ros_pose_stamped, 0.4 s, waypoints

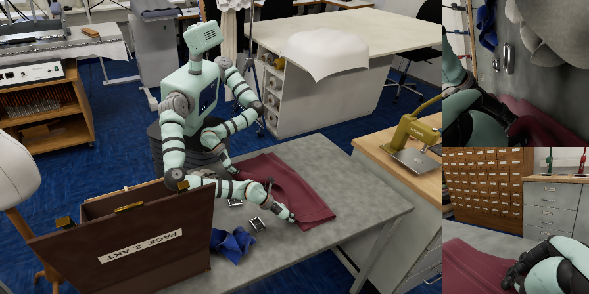R 622 -313 36, 42 57 -71, 80 -60 0, 0, tips 13 50 97, 18 38 101, 4 48 105. L 321 -161 41, 54 39 -74, -59 81 0, 0, tips 13 -39 101, 17 -51 105, 4 -48 105. Base. Camera 684 -1085 935, -34 72 -61, 91 42 -2
right_pose: {position: {x: 0.6215, y: -0.3125, z: 0.0361}, orientation: {x: -0.826, y: -0.413, z: -0.343, w: 0.171}}
right_gripper: {position: 0.0000}
right_thumb: {thumb_x: 0.0126, thumb_y: 0.0500, thumb_z: 0.0973}
right_index: {index_x: 0.0177, index_y: 0.0377, index_z: 0.1007}
right_middle: {middle_x: 0.0040, middle_y: 0.0478, middle_z: 0.1048}
left_pose: {position: {x: 0.3209, y: -0.1608, z: 0.0415}, orientation: {x: -0.289, y: 0.887, z: 0.109, w: 0.343}}
left_gripper: {position: 0.0000}
left_thumb: {thumb_x: 0.0133, thumb_y: -0.0389, thumb_z: 0.1010}
left_index: {index_x: 0.0167, index_y: -0.0511, index_z: 0.1052}
left_middle: {middle_x: 0.0044, middle_y: -0.0483, middle_z: 0.1045}
base: {forward: 0.0000, left: 0.0000, turn_left: 0.000}

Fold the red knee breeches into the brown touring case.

right_pose: {position: {x: 0.6315, y: -0.3070, z: 0.0481}, orientation: {x: -0.839, y: -0.413, z: -0.317, w: 0.160}}
right_thumb: {thumb_x: 0.0166, thumb_y: 0.0664, thumb_z: 0.0855}
right_index: {index_x: 0.0158, index_y: 0.0269, index_z: 0.0940}
right_middle: {middle_x: 0.0041, middle_y: 0.0363, middle_z: 0.0987}
left_pose: {position: {x: 0.3282, y: -0.1523, z: 0.0611}, orientation: {x: -0.289, y: 0.888, z: 0.108, w: 0.340}}
left_thumb: {thumb_x: 0.0181, thumb_y: -0.0645, thumb_z: 0.0848}
left_index: {index_x: 0.0161, index_y: -0.0273, index_z: 0.0937}
left_middle: {middle_x: 0.0040, middle_y: -0.0377, middle_z: 0.0992}
base: {forward: 0.0001, left: 0.0003, turn_left: 0.001}
